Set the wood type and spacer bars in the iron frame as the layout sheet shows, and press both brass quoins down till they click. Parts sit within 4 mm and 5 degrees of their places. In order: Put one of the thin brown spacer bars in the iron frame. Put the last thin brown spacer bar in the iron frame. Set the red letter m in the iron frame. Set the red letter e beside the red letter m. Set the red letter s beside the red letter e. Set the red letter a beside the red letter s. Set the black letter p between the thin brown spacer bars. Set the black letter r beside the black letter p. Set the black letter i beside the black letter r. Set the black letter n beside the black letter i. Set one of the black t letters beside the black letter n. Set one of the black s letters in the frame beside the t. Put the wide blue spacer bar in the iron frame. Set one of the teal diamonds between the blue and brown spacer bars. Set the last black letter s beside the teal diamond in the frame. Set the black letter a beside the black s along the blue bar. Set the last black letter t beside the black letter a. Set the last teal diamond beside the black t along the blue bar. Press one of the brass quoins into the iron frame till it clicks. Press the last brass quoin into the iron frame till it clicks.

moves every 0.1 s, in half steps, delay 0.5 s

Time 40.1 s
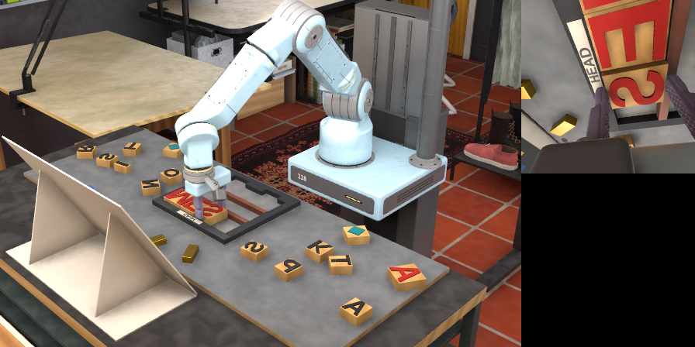C527 R466710597501600499571500570056e520611635

R498502500500500500510
R498502500500500500505
hold
hold
R500492500
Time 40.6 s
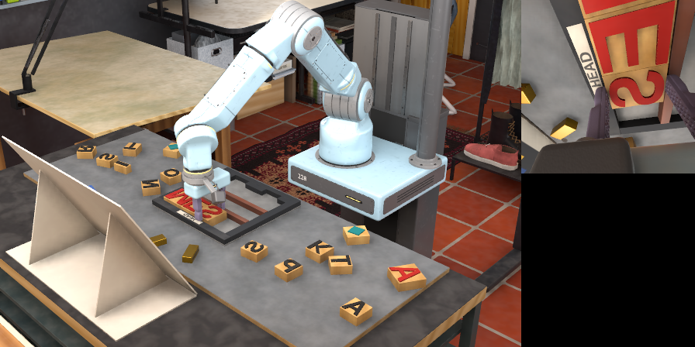C527 R466710597501600500572500570056e519612634

R500478500
R510468494500492500500
R528466486500480500500
R555474476500464500507
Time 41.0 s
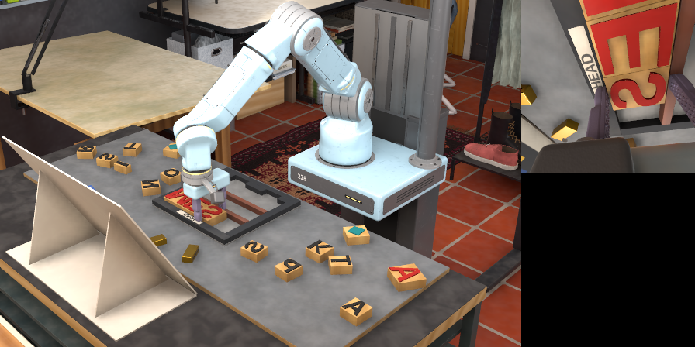C527 R465711597501600500572500570062e519612634

R582488466500446500500
R601496456500434500500
R607498453500430500500
R607498453500430500500
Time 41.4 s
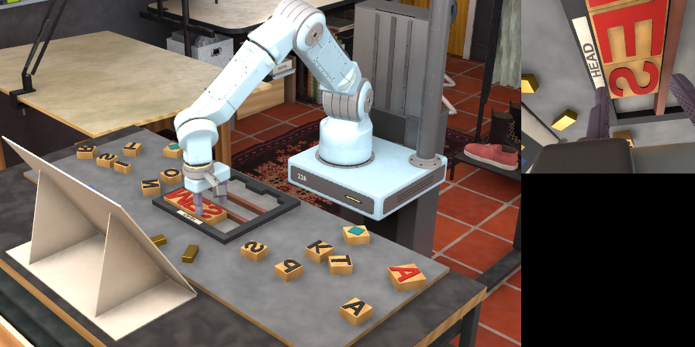C527 R468705596501600499567500575062e522608636

R607500453500430500500
R610500452500428500500
R609500454500430500500
R607500453500430500500
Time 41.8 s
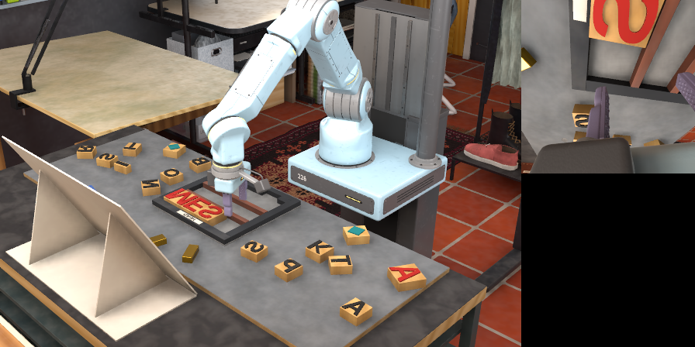C527 R488703587501600499526500597069e531604637

R608500451500428500500
R607500453500430500500
R607500453500430500500
R607500453500430500500
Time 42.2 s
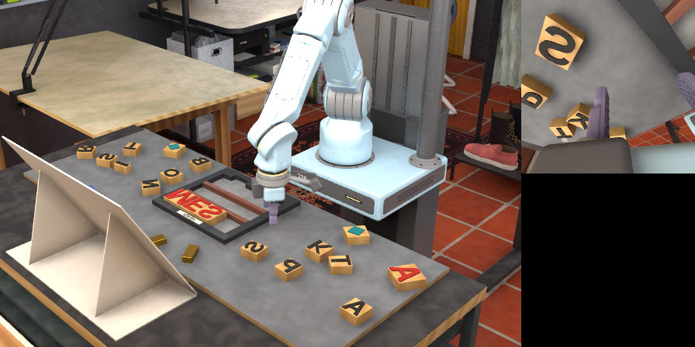C527 R512703577501600500472500596069e539602636

R610500452500430500500
R607500453498430500500
R607500453498430500500
R605502455500430500500
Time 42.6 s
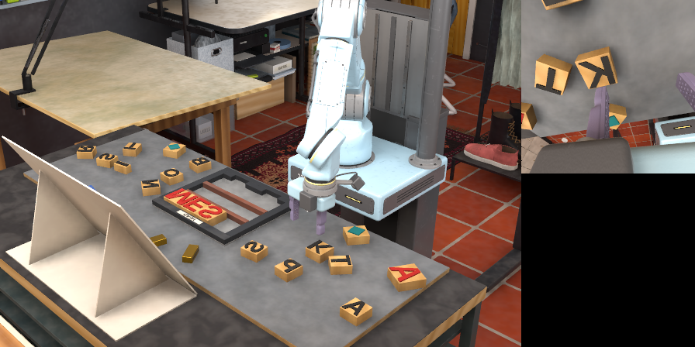C527 R536703567501600500426500567069e546604632

R600504458500436500500
R582504466500446500500
R555506476498464500500
R530508486498480500500
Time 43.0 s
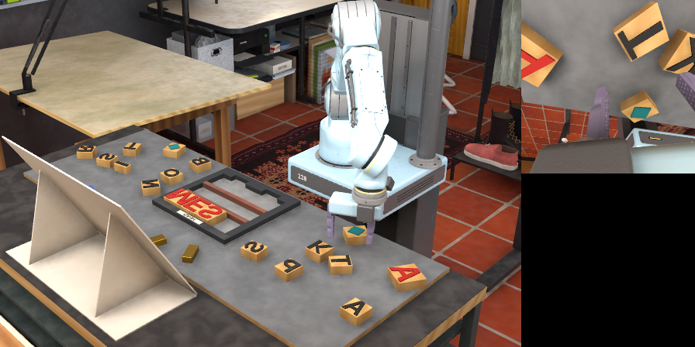C527 R560703556501600500402501519069e553610626

hold
hold
R498498500
hold
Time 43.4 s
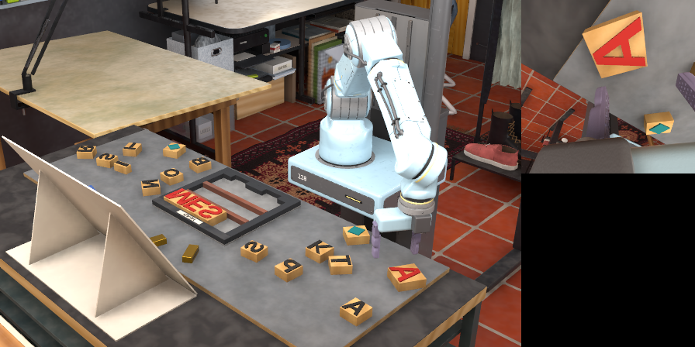C527 R577704549501600500402501479069e560617620

R502506492
R503520480
R502530476
R500532484
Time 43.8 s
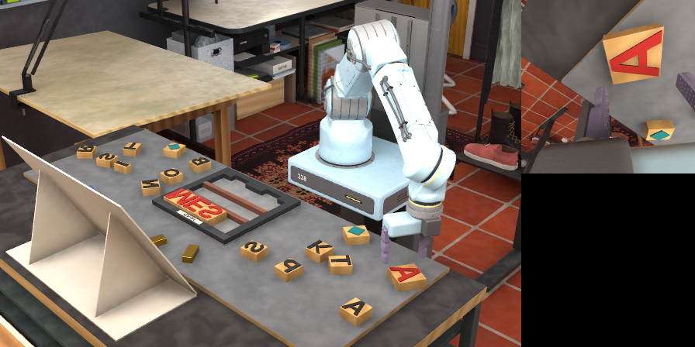C527 R579704548501600500403501475069e560618619

R500522492500500500460
R499510496500500500460
R500502500500500500460
R500502500500500500460
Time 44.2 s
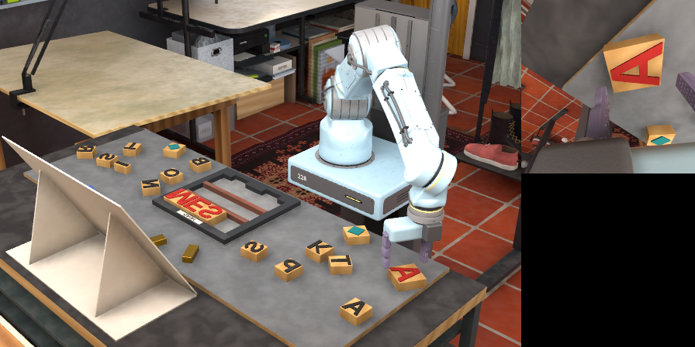C527 R579708545501600500403501476069e561622616

R500502500500500500490
R500502500500500500490
R500492500500500500490
R500476500
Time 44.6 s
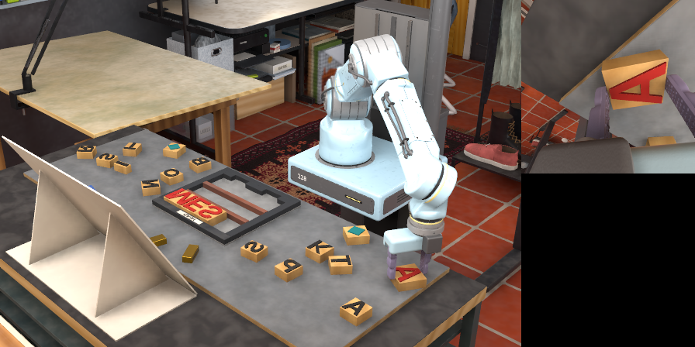C527 R579711544501600500403501476057e561624615

R493460503500504500500
R482452508500514500500
R457458519500532500500
R424474534500554500500
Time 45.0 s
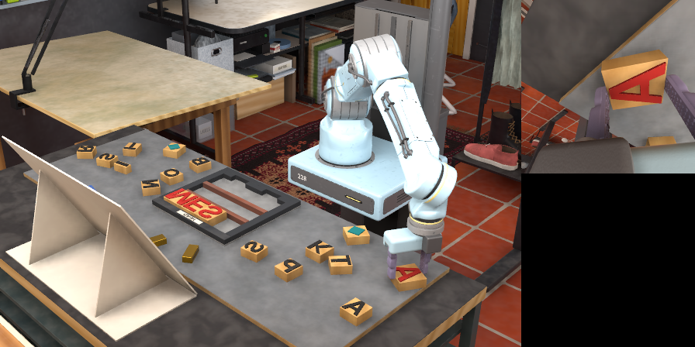C527 R579711544501600500403501476056e561624615

R400488542500570500500
R389496546500578500500
R388498548502580500500
R386500549502582500500
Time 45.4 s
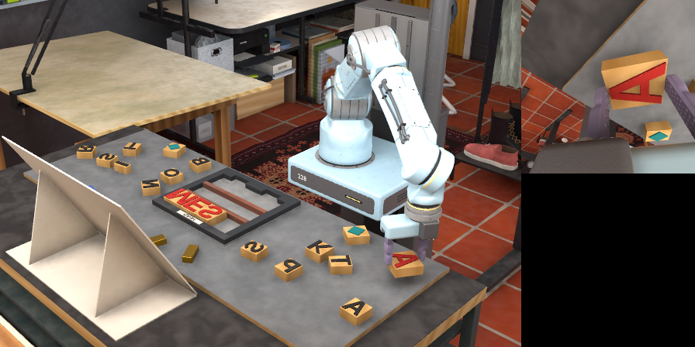C527 R575702546501600500401501488056e559618619

R388500550500582500500
R388500548500582500500
R386500549500582500500
R386500547500580500500
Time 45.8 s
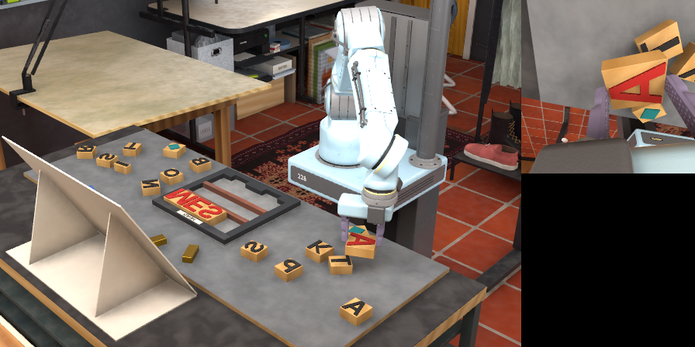C527 R554700554500600499407501537056e553611625

R388500548502580500500
R388500548502580500500
R388500550500580500500
R386500549500580500500
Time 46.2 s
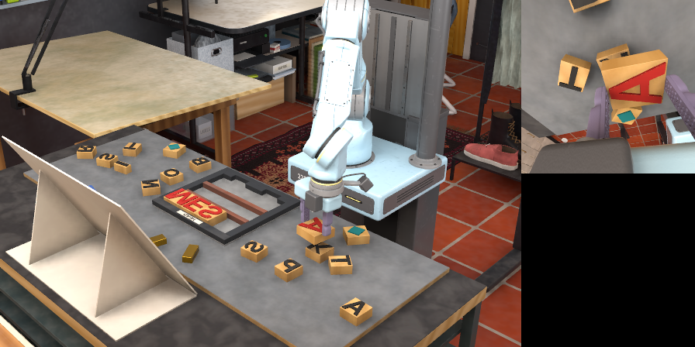C527 R526700566500600500454501589056e544605632

R390500548500578500500
R395504545500576500500
R413508537500564500500
R441514523500542500500
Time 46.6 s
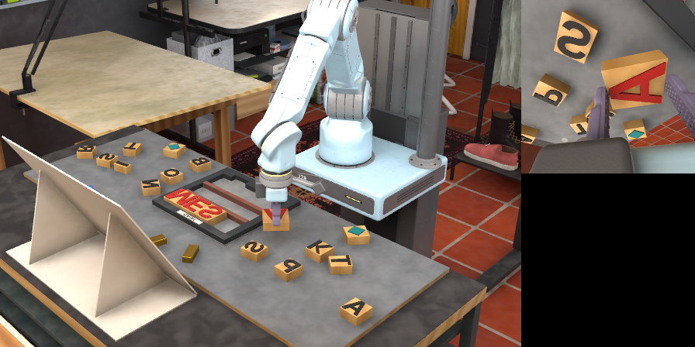C527 R502700577500600500514500599056e537604634

R470514514500520500500
R490506506500508500500
hold
hold
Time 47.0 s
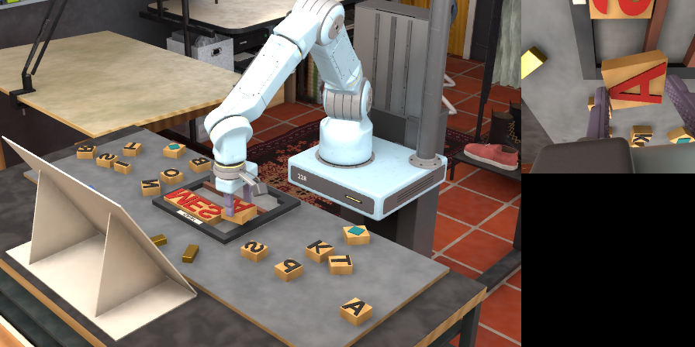C527 R479701586501600500564499577056e529607634

R500500500
hold
R500504500
R500508500
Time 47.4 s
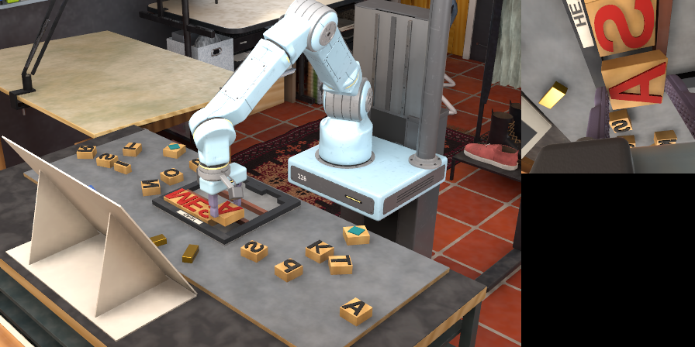C527 R475703588501600500572499570056e527609633

R500512500
R500514500
R498510501
R497506503
R497508503
R500512500
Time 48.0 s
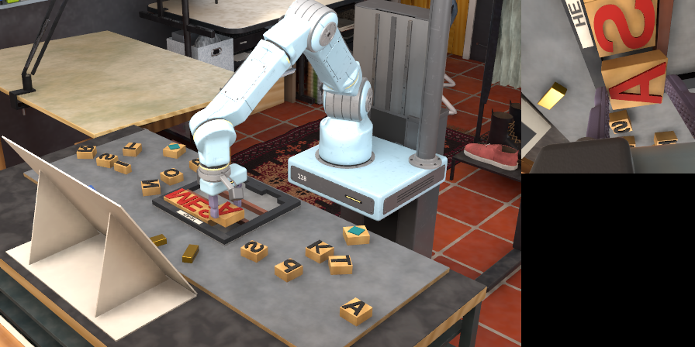C527 R475704588501600500571499570056e527609633

R500514500
R500514500
R498514500
R497510497
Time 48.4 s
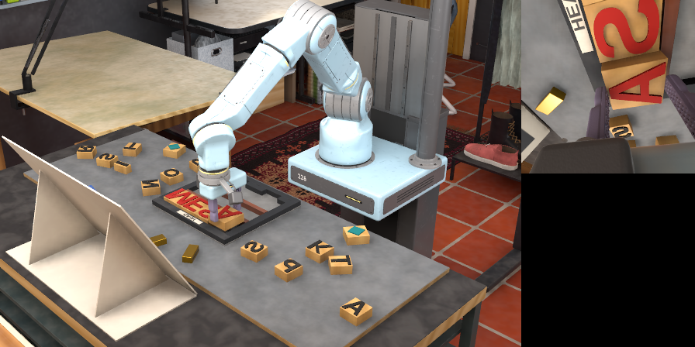C527 R475706588501600500571499570056e526610632

hold
hold
R500502500
hold
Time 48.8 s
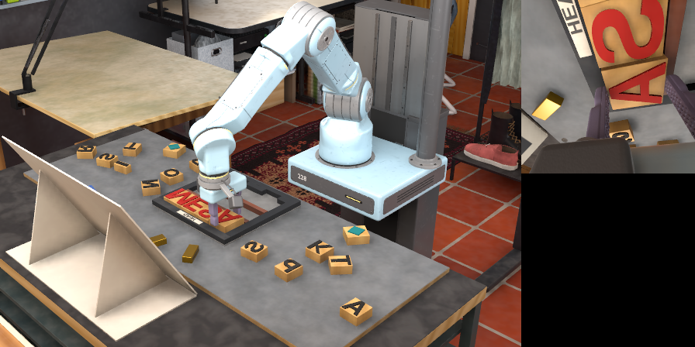C527 R475709588501600500571499570056e526611631

R500502500500500500510
R500502500500500500505
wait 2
R500498500
R500488498
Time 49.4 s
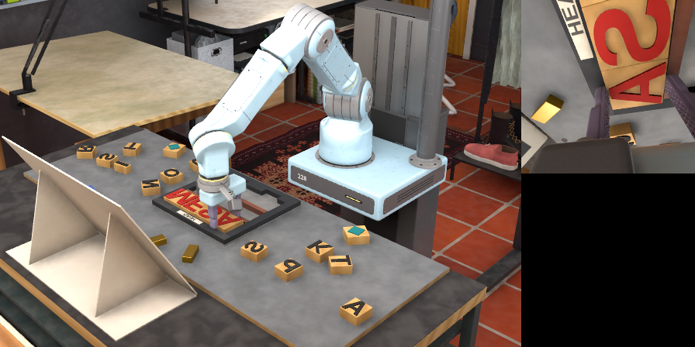C527 R475710588501600500572499570056e525612631

R501476496
R512468482
R526470467500502500493
R544482443
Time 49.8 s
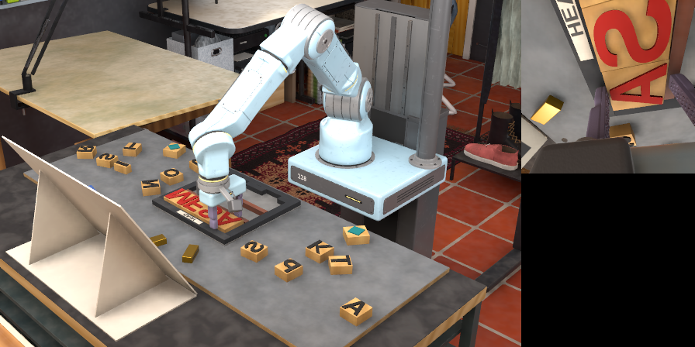C527 R475710588501600500572499570062e525612631

R561492424500504500500
R570498412500504500500
R570498410500504500500
R570502410500506500500
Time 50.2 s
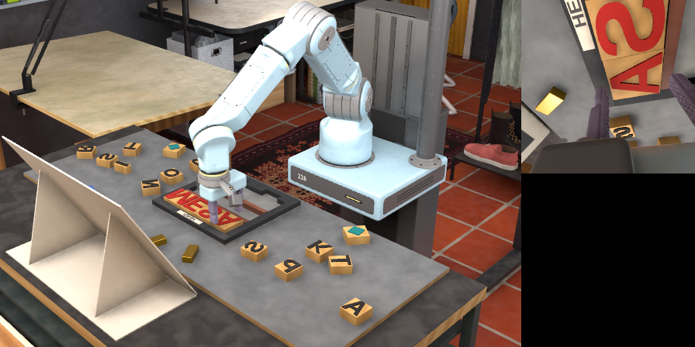C527 R477705585501600500572499570062e528611631

R572502412
R569502417498504500500
R561504424
R544508444500502500500
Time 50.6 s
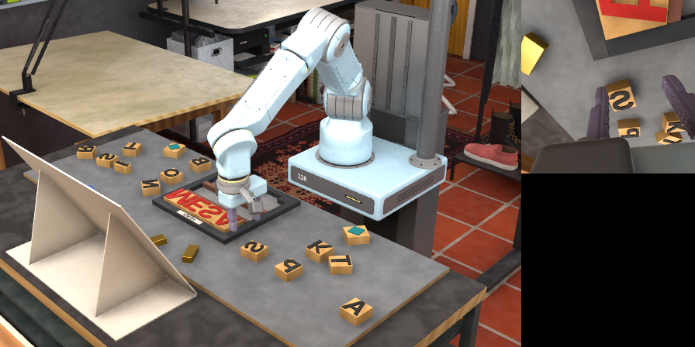C527 R490703568501600500574499568055e537616623

R527510465500502500500
R512506484
hold
hold
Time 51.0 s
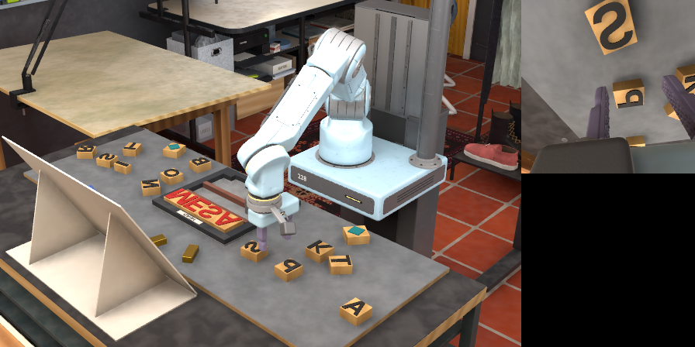C527 R504703552501600500576499565055e542624617

hold
R494514507
R491526512
R493530511
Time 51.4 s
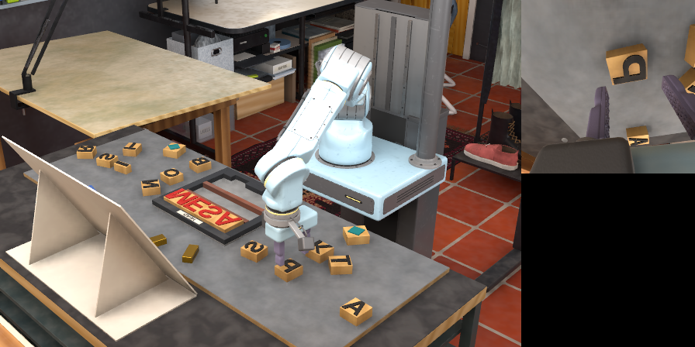C527 R510705543501600501577499564055e545630612

R501526506500500500460
R501516504500500500460
R500506502500500500460
R500500500500500500460
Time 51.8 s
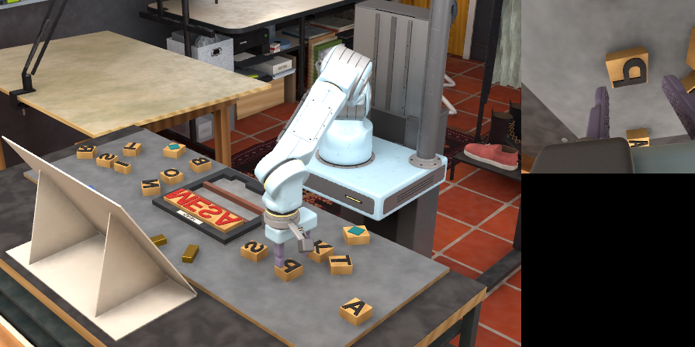C527 R509708544501600500577499564055e544630613

R500500500500500500490
R500500500500500500490
R500496500500500500490
R500484500
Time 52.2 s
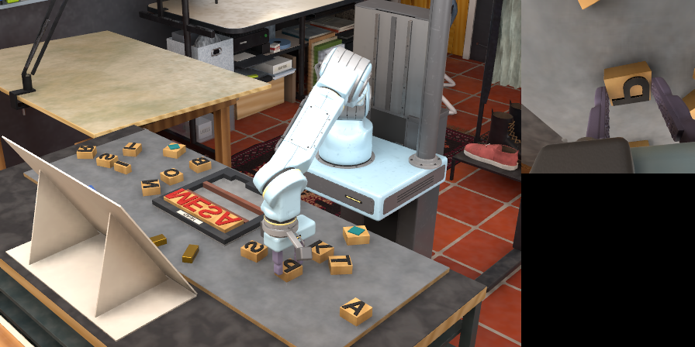C527 R509711545501600500577499564043e544631612

R500468500500498500500
R496456509500490500500
R489454522500478500500
R478466548500454500500
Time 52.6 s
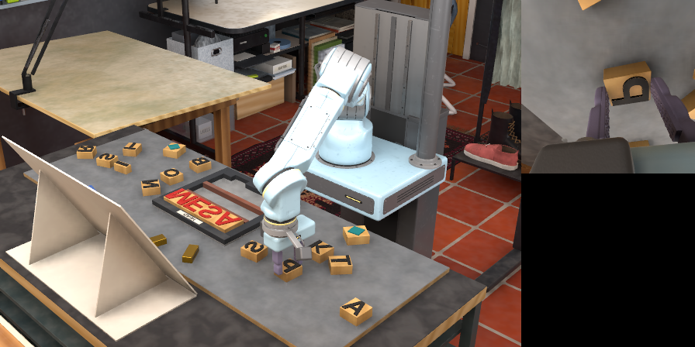C527 R509711545501600501577499564042e544631612

R467482570502432500500
R460492585502418500500
R458498591502412500500
R458500591500410500500
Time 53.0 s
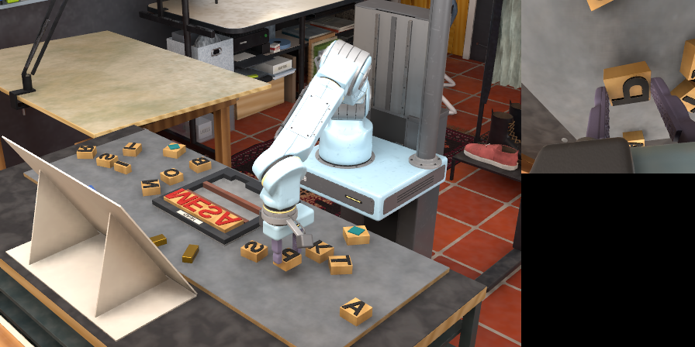C527 R508703547501600500571499571042e544625616

R459500589500410500500
R458500591502410500500
R458500591502410500500
R459500589502410500500
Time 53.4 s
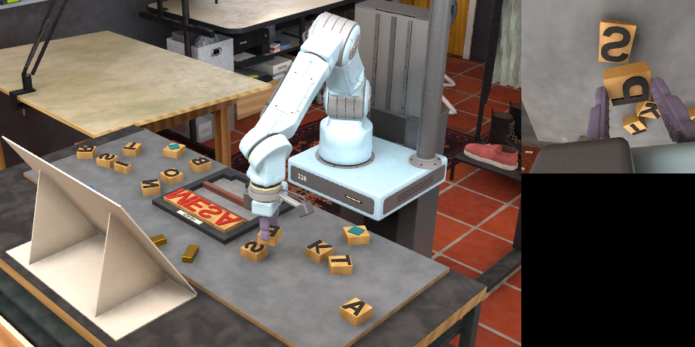C527 R500700565500600500519500598042e537612627

R458498591500410500500
R458498591500412500500
R458500591500412500500
R458500591502408500500
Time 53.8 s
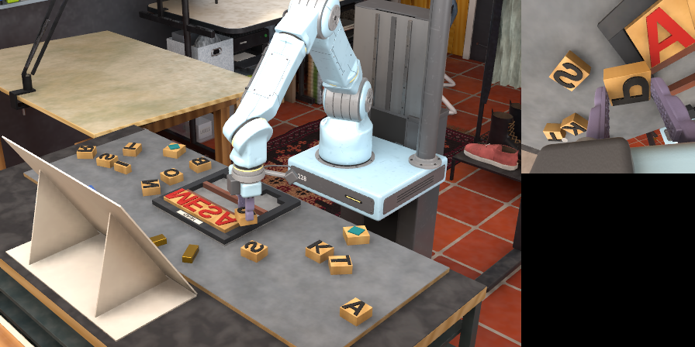C527 R491701585500600500453500588042e527602641

R458500591502410500500
R459500589500412500500
R459500589500412498500
R461500587500414498500
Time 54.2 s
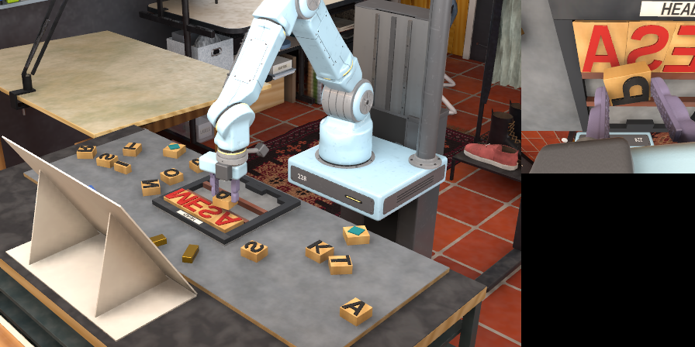C527 R482701605500600499408500538042e517596656

R465504580500420500500
R474510560500440500500
R483514537500464500500
R492510515500484500500
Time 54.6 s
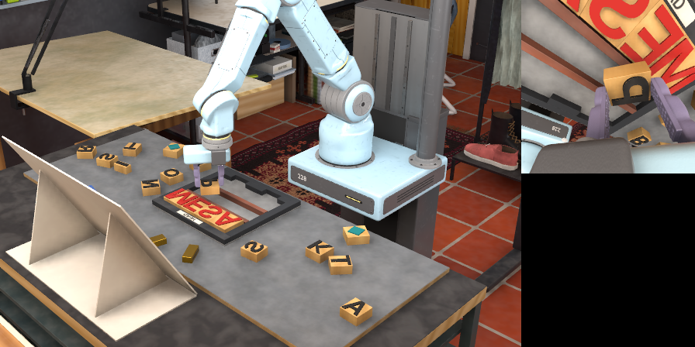C527 R473700625501600500404500471042e510594671

hold
hold
R500508500500498500500
R500518500
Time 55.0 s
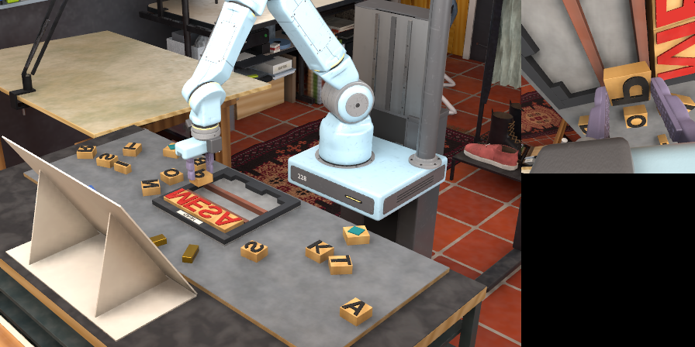C527 R467702638501600499427500432042e505593681

R500526500
R500528500
R498522501
R495516503
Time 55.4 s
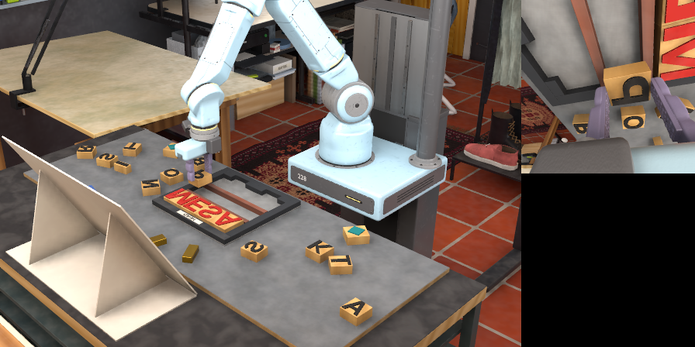C527 R467703638501600499429500430042e504594681

R497510503
R500506502
R500504502
hold
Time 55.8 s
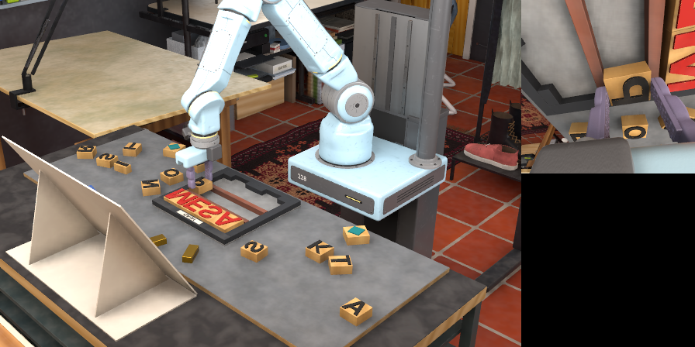C527 R466709638501600500429500430042e501596679

hold
R500502500502500500510
R500502500502500500505
hold
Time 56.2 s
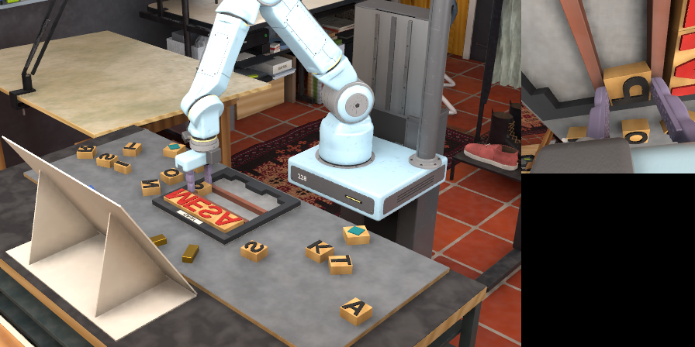C527 R466710639501600499429500430042e500597679

hold
R500492500
R500478502
R492468508500502500500
R476468517500508500500
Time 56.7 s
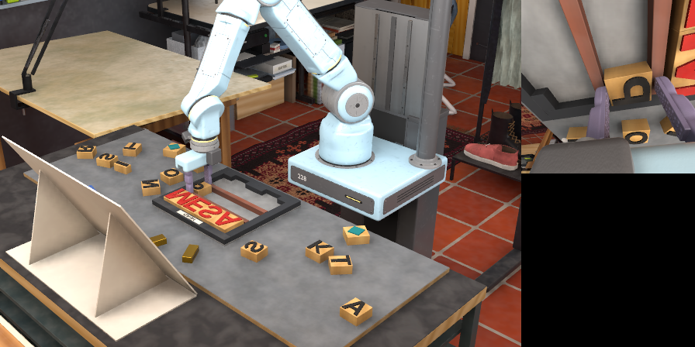C527 R466711639501600500429500430048e500597678

R451476534500516500507
R427486551500522500500
R412496562500526500500
R406500567500528500500
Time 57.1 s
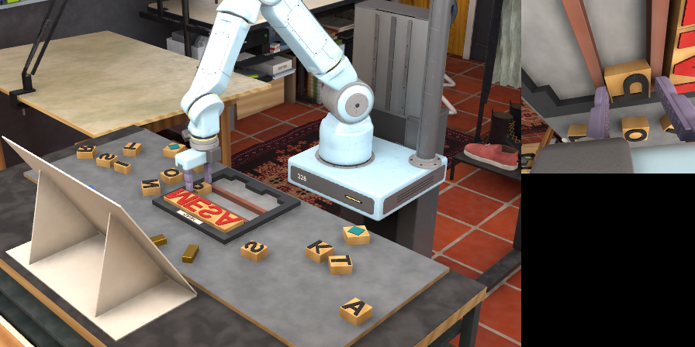C527 R466708639501600500429500430048e501596679

R404500568500530500500
R405500566500530500500
R405500566500528500500
R404500568500528500500
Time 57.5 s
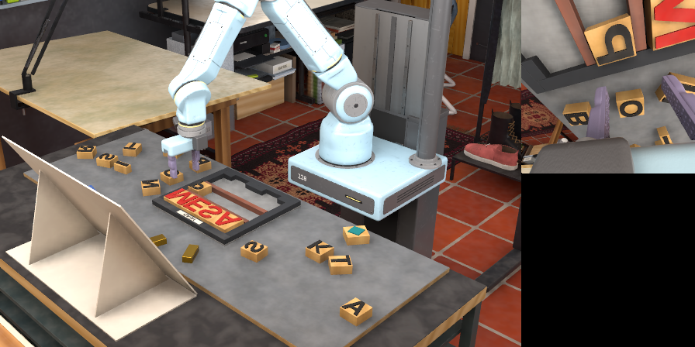C527 R453703647500600500420500440055e498597686

R405502566500530500500
R405502566500530500500
R404500568500528502500
R404500568500528502500
